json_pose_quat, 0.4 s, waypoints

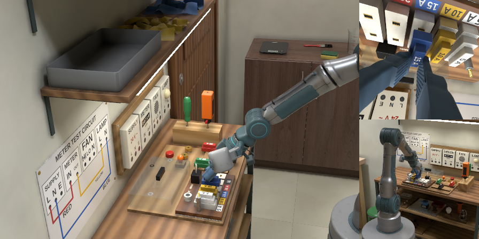R 574 -101 100, 60 -12 -79, 33 94 11, 13. Base. Camera 740 1211 984, -5 -89 -45, -100 8 -4
{"arm": {"position": [0.574, -0.101, 0.100], "rotation": [0.325, 0.177, 0.929, -0.005], "gripper": 0.013}, "base": [0.000, 0.000, 0.000]}

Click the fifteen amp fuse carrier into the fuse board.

{"arm": {"position": [0.575, -0.102, 0.094], "rotation": [0.325, 0.175, 0.929, 0.003], "gripper": 0.001}}
